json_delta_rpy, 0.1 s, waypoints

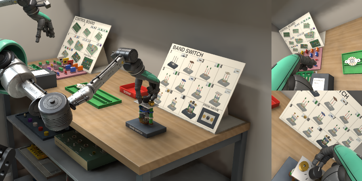R 333 -644 973, 0 0 -100, 87 -49 -1, 37, tips 15 21 124, 24 73 125, 6 72 125, -10 40 66, -21 39 59. L 506 -67 1127, 0 0 -100, -100 0 0, 96, tips 15 12 123, 21 -106 124, 4 -106 125, -13 -107 122, -28 -104 102. Base. Camera -989 -1151 1525, 87 36 -34, 39 -92 1

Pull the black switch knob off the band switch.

{"right": {"position": {"x": 0.8, "y": -0.5, "z": 1.6}, "rotation": {"roll": -0.1, "pitch": 0.1, "yaw": 0.4}, "grip": 0.29, "thumb": {"thumb_x": 0.0, "thumb_y": 7.8, "thumb_z": 0.0}, "index": {"index_x": -1.0, "index_y": -6.1, "index_z": 1.0}, "middle": {"middle_x": 0.0, "middle_y": -6.8, "middle_z": 0.0}, "ring": {"ring_x": -0.1, "ring_y": -0.1, "ring_z": -0.4}, "little": {"little_x": 0.9, "little_y": -0.1, "little_z": -1.1}}, "left": {"position": {"x": -0.2, "y": 0.1, "z": 0.4}}, "base": {"forward": -0.3, "left": 0.8, "turn_left": 0.0}}
